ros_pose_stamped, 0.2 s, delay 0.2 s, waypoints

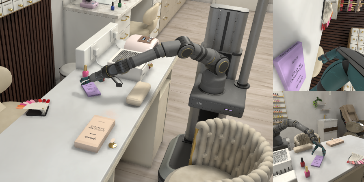R 368 -587 57, -51 -51 -69, 68 -73 4, 81, tips 13 -12 102, 18 87 105, 3 91 105. Camera 1766 65 906, -83 -24 -50, -32 95 7
pose: {position: {x: 0.3680, y: -0.5865, z: 0.0574}, orientation: {x: 0.858, y: 0.328, z: -0.360, w: 0.162}}
gripper: {position: 0.0806}
thumb: {thumb_x: 0.0128, thumb_y: -0.0119, thumb_z: 0.1024}
index: {index_x: 0.0176, index_y: 0.0872, index_z: 0.1048}
middle: {middle_x: 0.0035, middle_y: 0.0913, middle_z: 0.1047}

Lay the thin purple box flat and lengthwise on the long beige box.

pose: {position: {x: 0.3656, y: -0.5886, z: 0.0520}, orientation: {x: 0.859, y: 0.327, z: -0.360, w: 0.163}}
thumb: {thumb_x: 0.0128, thumb_y: -0.0129, thumb_z: 0.1020}
index: {index_x: 0.0178, index_y: 0.0905, index_z: 0.1031}
middle: {middle_x: 0.0035, middle_y: 0.0912, middle_z: 0.1048}
